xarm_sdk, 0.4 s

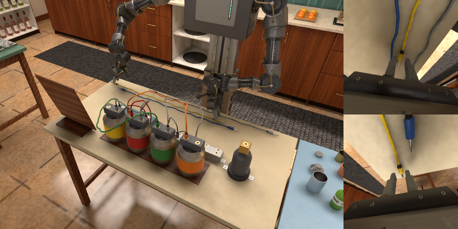R 274 -611 39, -1 -45 -89, 100 -1 0, 25. L 287 137 36, 1 30 -96, -100 3 0, 23. Base. Camera 1361 451 935, -67 -38 -63, -50 87 0
right.set_servo_cartesian([274.4, -610.8, 39.2, -179.7, 26.6, 89.7])
right.set_gripper_position(194)
left.set_servo_cartesian([287.5, 137.5, 36.3, 180.0, 17.2, -91.7])
left.set_gripper_position(179)
base.move(0.0, 0.0, 0.0)

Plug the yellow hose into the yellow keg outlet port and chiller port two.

right.set_servo_cartesian([274.9, -611.9, 16.4, -179.6, 30.6, 89.8])
left.set_servo_cartesian([287.3, 136.1, 15.3, 179.8, 21.1, -93.0])
